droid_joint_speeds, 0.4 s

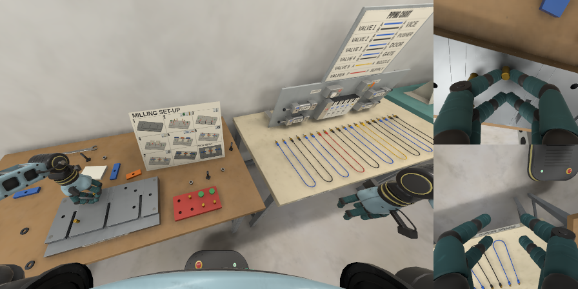R joints 109 120 -119 129 75 -86 -78, 269 -450 162, 0 0 -100, 0 100 0, 40, tips 19 -28 131, 19 28 131, -19 28 131, -19 -28 131. L joints 47 84 -76 84 -87 67 -62, 355 520 56, -12 -7 -99, 51 -86 0, 7, tips 19 11 131, 19 -12 131, -19 -5 129, -19 7 128. Torso joints 821. Base. Head 0 50. Camera 129 0 668, 65 0 -76, 0 -100 0

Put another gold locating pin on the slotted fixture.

[0.00, 0.00, 0.00, 0.00, 0.00, 0.00, 0.00, 0.64, 0.000, 0.000, 0.000, 0.000, 0.000, 0.000, 0.000, 0.000, 0.000, 0.000, 0.000, 0.000, 0.00, 0.00, 0.00, 0.00, 0.00, 0.00, 0.00, 0.94, 0.000, 0.023, 0.009, 0.000, -0.032, 0.014, 0.000, -0.017, 0.006, 0.000, 0.016, 0.008, 0.000, 0.000, 0.000, 0.000, 0.00, 0.00]
